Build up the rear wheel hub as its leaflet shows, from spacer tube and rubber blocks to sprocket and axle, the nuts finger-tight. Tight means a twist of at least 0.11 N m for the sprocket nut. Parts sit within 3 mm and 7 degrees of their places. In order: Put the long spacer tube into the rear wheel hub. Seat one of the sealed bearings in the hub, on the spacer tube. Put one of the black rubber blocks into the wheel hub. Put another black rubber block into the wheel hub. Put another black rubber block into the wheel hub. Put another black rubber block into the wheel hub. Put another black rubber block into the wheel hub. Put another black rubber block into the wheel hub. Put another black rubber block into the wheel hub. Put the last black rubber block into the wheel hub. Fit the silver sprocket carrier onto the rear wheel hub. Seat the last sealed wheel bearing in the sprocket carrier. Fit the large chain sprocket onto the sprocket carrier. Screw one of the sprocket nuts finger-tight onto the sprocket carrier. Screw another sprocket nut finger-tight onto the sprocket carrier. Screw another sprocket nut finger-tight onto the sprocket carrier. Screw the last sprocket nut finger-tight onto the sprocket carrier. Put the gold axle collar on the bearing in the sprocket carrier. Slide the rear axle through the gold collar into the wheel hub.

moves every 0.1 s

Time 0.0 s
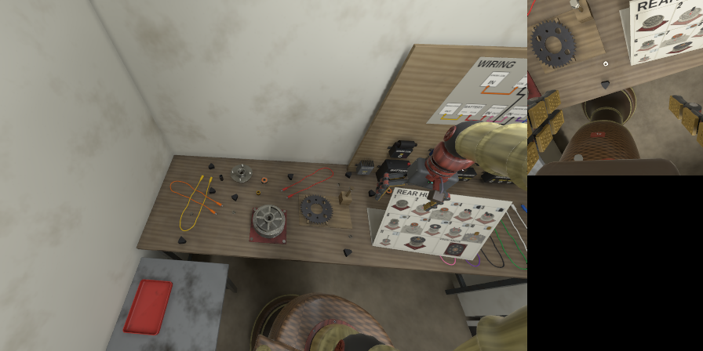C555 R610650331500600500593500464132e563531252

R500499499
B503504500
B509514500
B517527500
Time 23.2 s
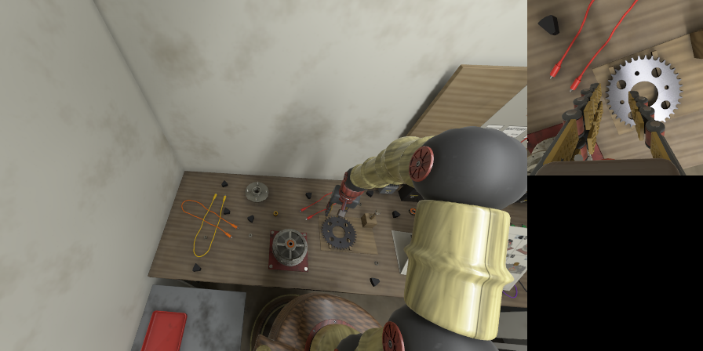C556 R580710352501600506593501462036e565554291

R553509533503501498500
R554509533503500497500
R554509533503500497500
R554510533503501498500
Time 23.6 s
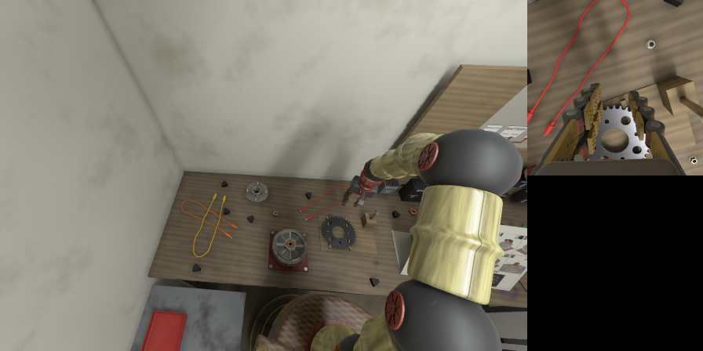C556 R603714366503600509592500462036e577564299

R553511533503501498500
R552513533503501498500
R550513532503501498500
R543514526
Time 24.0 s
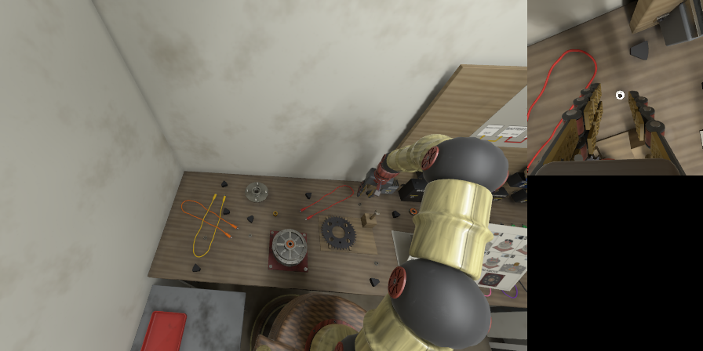C556 R625720380505599511592500460036e589576307

R534514520503500499500
R521513513
R511510507
R503505502
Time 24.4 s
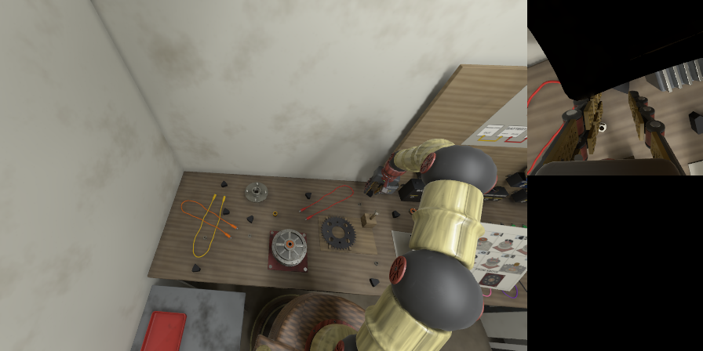C556 R636726387505599513592501460036e595585310

R500501500
hold
hold
hold
hold
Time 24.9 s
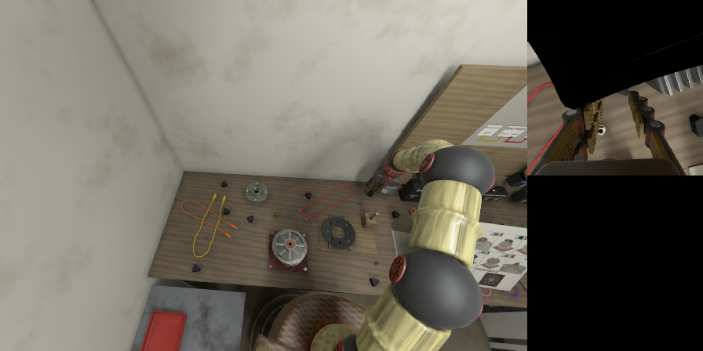C556 R636727387505599514592500460036e595586311

R499499499
R498499499
hold
hold
hold
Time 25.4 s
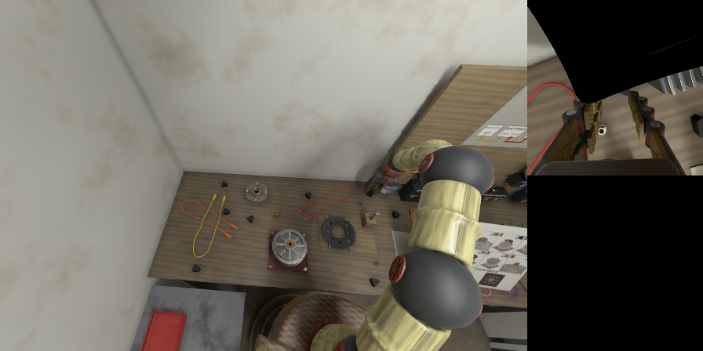C556 R636727387505599514592500460036e595586311

R504502503500501500500
R507506506
R506509506500501500500
R504510503
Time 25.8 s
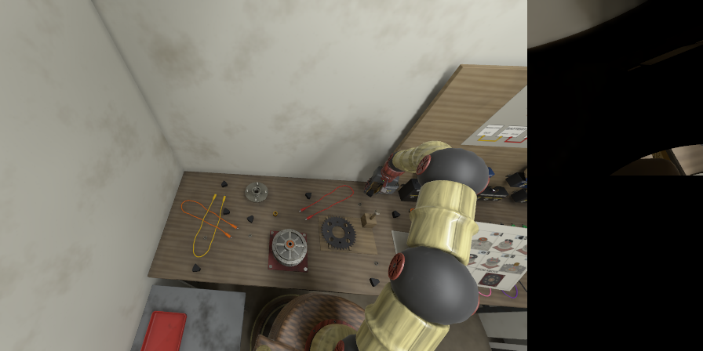C556 R638730389505599513591500459036e596590313

R502509500
R500506499500500499500
R499503499
hold
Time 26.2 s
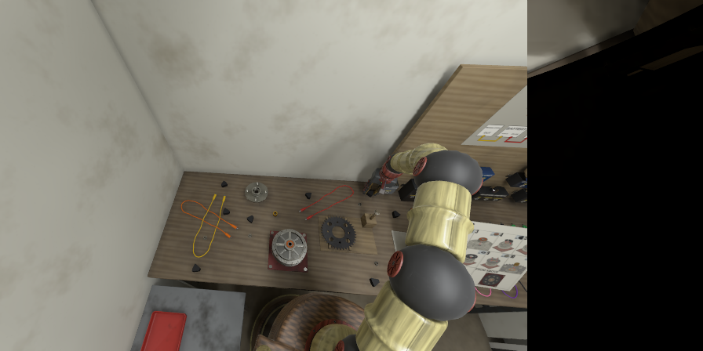C556 R638734390506599513591500459036e597592314

hold
R500498499500500500464
hold
hold
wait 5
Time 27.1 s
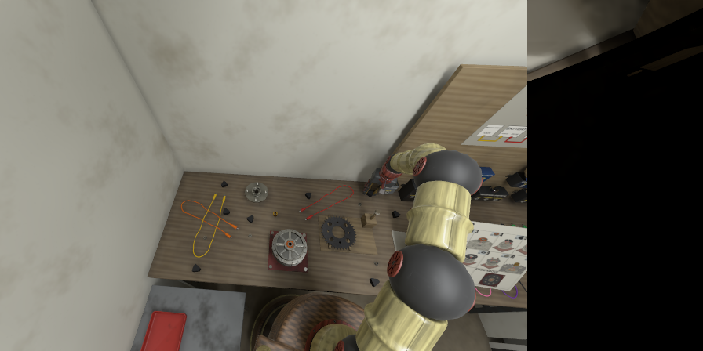C556 R638734390506599513591500459032e597592314

hold
R500499499
hold
hold
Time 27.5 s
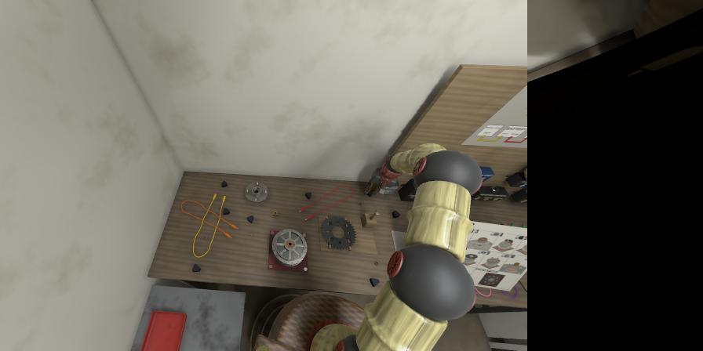C556 R639734390506599513591500459027e597593314

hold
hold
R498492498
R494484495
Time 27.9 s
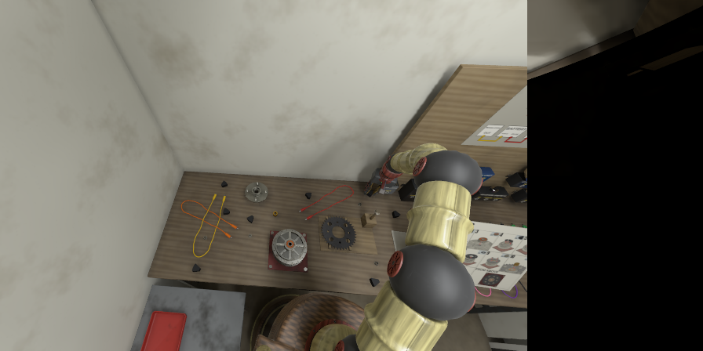C556 R638733389506599513591500459027e597592313

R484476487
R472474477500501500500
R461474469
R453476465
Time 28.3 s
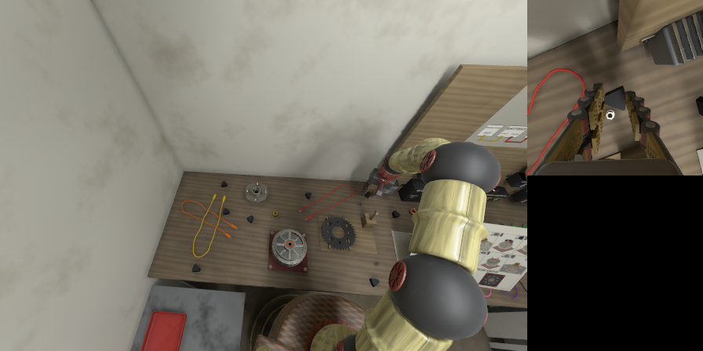C556 R627723381507599514591500458029e589578307

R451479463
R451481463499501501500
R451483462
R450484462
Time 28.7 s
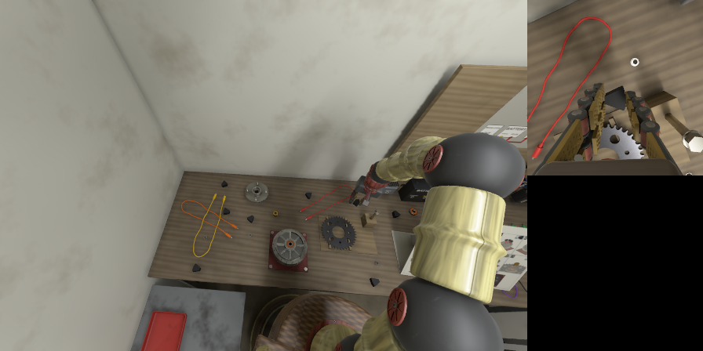C556 R606715366507599514590499457028e577563297

R450484461
R450484461499501501500
R450485461
R450486462
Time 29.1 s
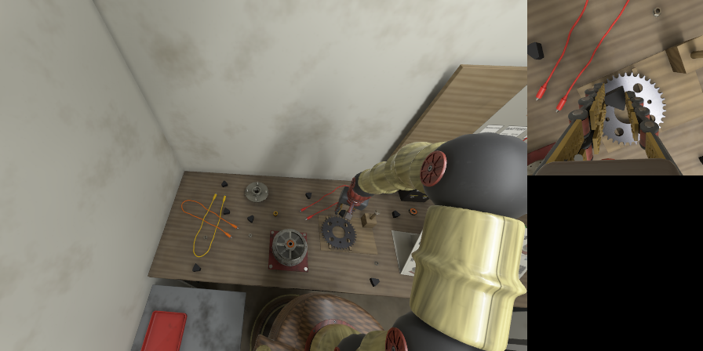C556 R585709350507599514590499456027e565552286

R450487462
R450488461499501501500
R450490461
R450491461
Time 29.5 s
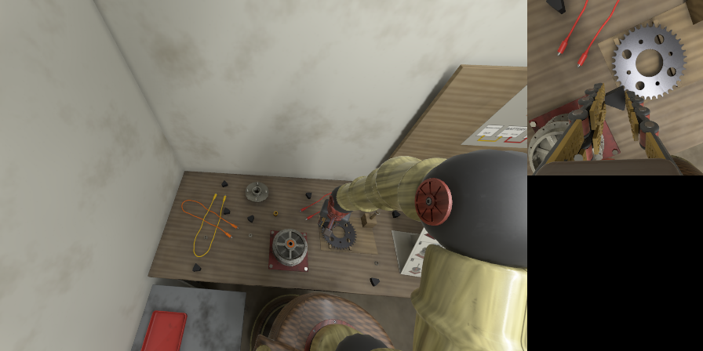C555 R563704334508599514589499455027e554545272

R450494461
R452497462499501501500
R459503467
R467508474
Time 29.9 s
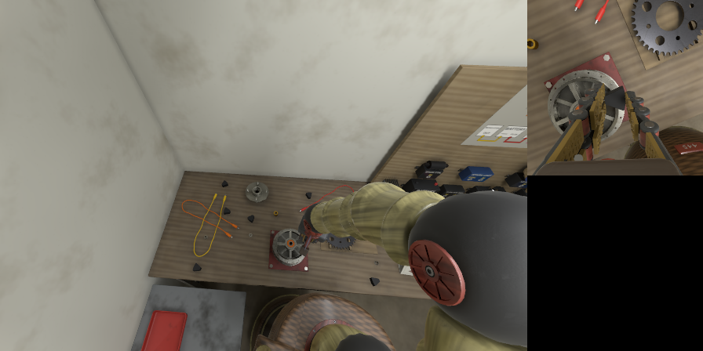C555 R543703319509599514589499455027e546544261

R480512484
R491512493
R497507497
hold
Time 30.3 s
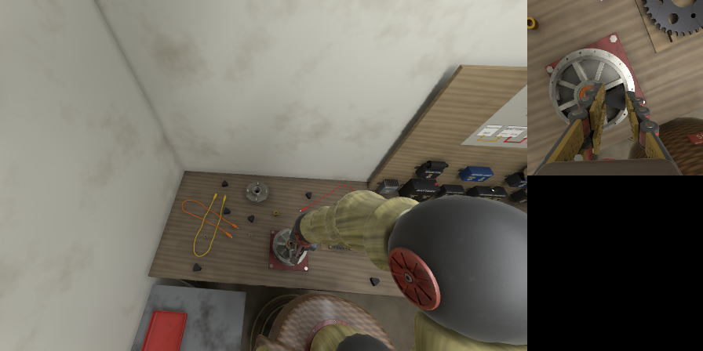C555 R537708315507599513589499455027e543546262

R500498498
hold
hold
hold
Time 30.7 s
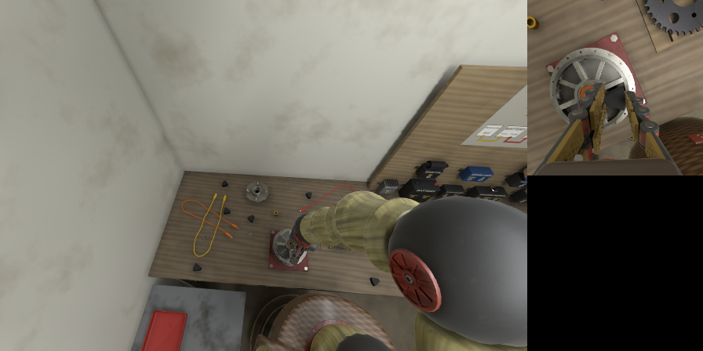C555 R537708315507599513589500455027e543546262

hold
hold
R501498499
R502498499
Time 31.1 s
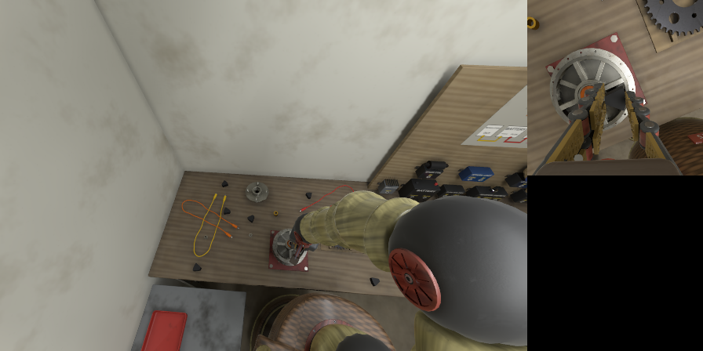C555 R537708315507599513589500455027e543546262

hold
hold
hold
R500502499
R501506499499500501500
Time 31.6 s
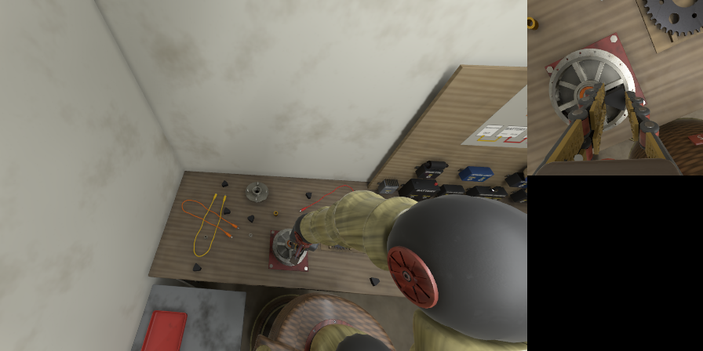C555 R537709315507599513589500455027e543546262

R501508499
R501508499
hold
hold
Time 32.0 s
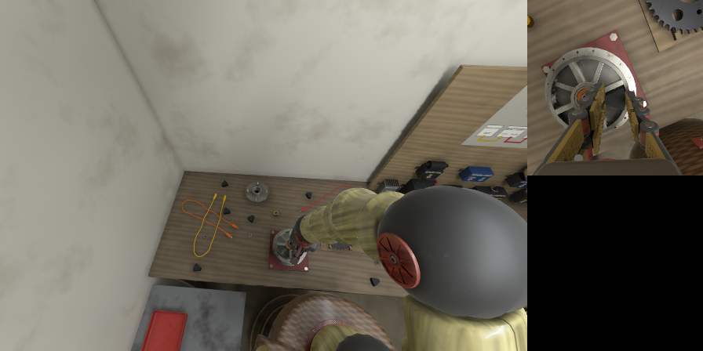C555 R538712315506599512589500455027e543548265

hold
hold
R501499499500500500510
R500499499500500500505
hold
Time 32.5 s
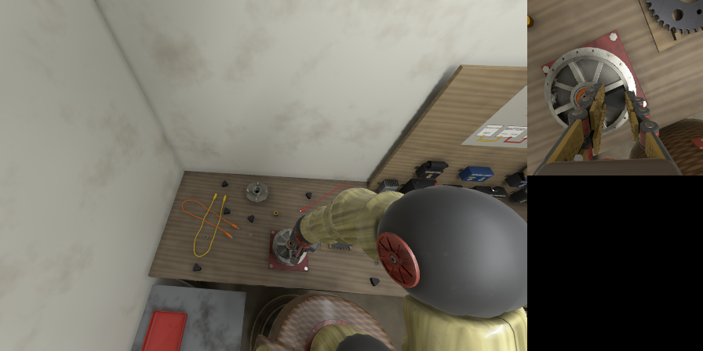C555 R538712315506599512589500455027e543548266

hold
hold
hold
hold
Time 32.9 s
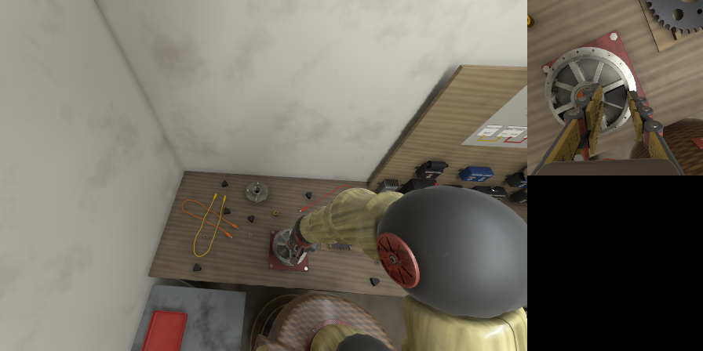C555 R537712315506599512589500455032e543548266

hold
hold
hold
R502491499500499500511
R505485498500498500500
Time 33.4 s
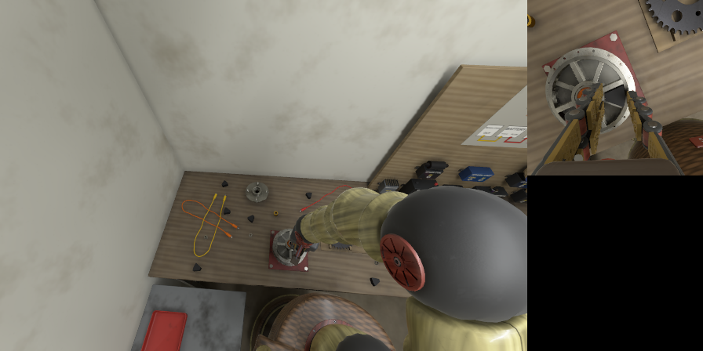C555 R538710315506599512590500456032e543547265

R515483494499496500500
R529487489498493500500
R543494485498490500500
R553501481497488500500
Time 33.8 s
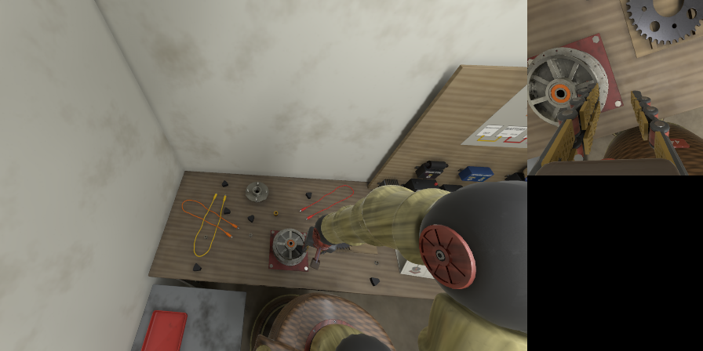C555 R552706310504599510594499467043e549542263

R558505479496486500500
R560508478497486499500
R559510478497486499500e534508506
R559511477497486499500
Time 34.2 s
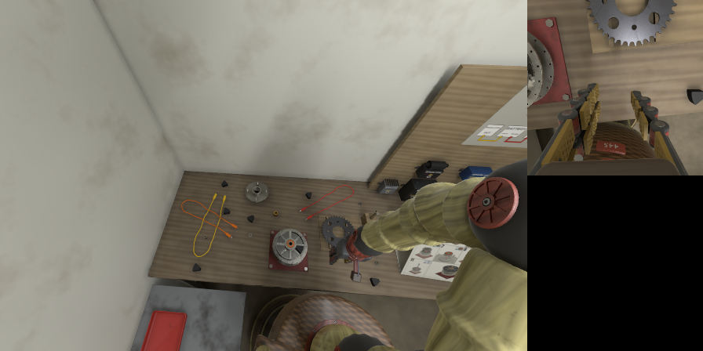C556 R576710301502600506599499487043e563541268

R559512478497486499500
R559514478497486499500
R558517479497486499500
R556519480497487499500
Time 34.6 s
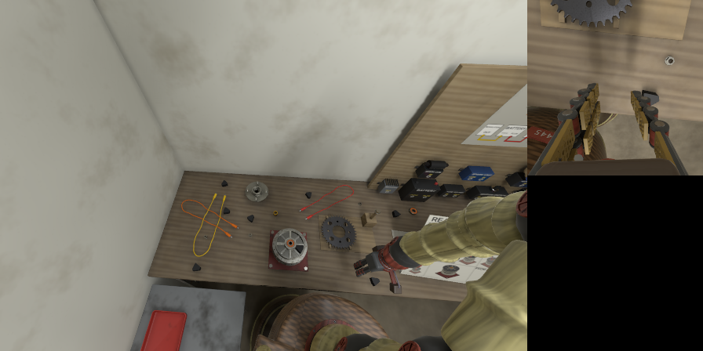C555 R601717293500600503600500508043e580547269

R547519481497489499500
R536518485498491499500
R522516490498495499500
R511513495499498499500
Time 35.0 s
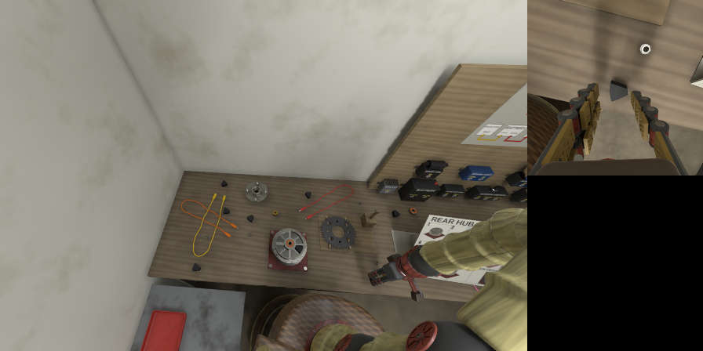C555 R614725288499600500598501519043e594554270

R503507498
hold
hold
hold
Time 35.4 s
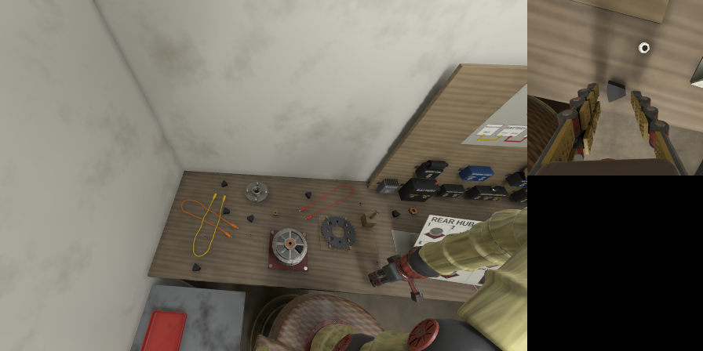C555 R615726288500600500598500519043e596556271

hold
hold
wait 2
R498498499
hold
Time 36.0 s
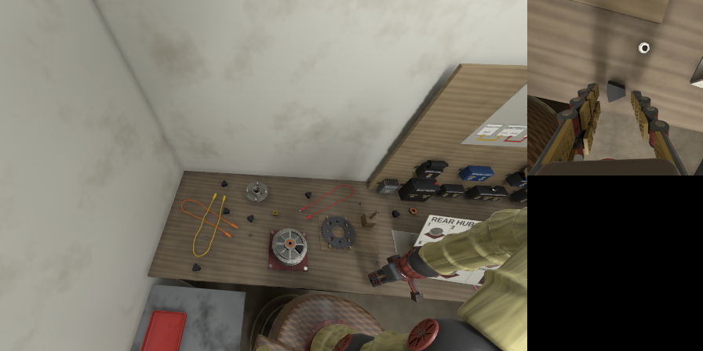C555 R614726288500600500598500519043e596556271

R499499500
hold
hold
R500506498
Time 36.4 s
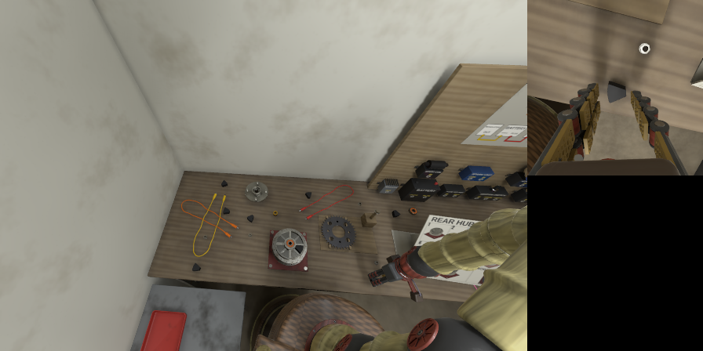C555 R614726288500600500598500519043e596556271

R501513497
R501515498
R501512499
R499507498
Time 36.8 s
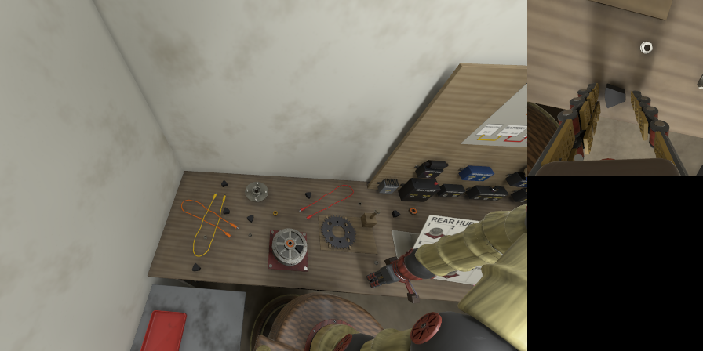C555 R615733287499600500598501519043e600561274

hold
R499498500500500499500
R499498500500500499460
R499499500500500500460
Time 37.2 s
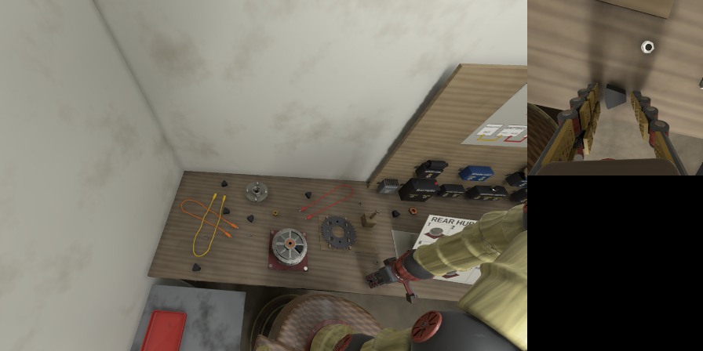C555 R615733287500600500598500519043e600562275

R500500499500500500460
hold
R499499499500500500460
hold
